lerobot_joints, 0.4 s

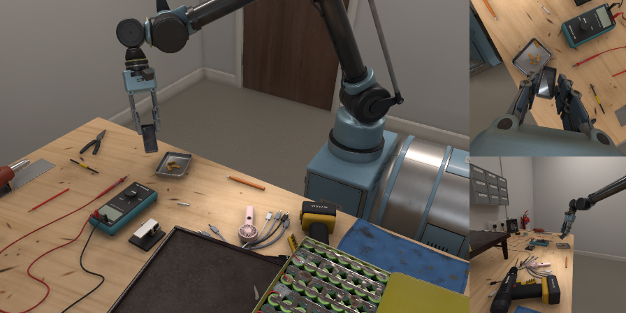R joints -45 28 111 22 92 85, 708 590 119, -30 24 -92, 63 78 0, 38. Camera -16 1262 694, 44 -69 -58, -84 -54 0
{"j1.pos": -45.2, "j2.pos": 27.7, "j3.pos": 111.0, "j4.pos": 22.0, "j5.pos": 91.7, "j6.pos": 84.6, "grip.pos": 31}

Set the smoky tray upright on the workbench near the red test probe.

{"j1.pos": -38.3, "j2.pos": 32.6, "j3.pos": 116.4, "j4.pos": 39.6, "j5.pos": 95.7, "j6.pos": 82.0, "grip.pos": 29}
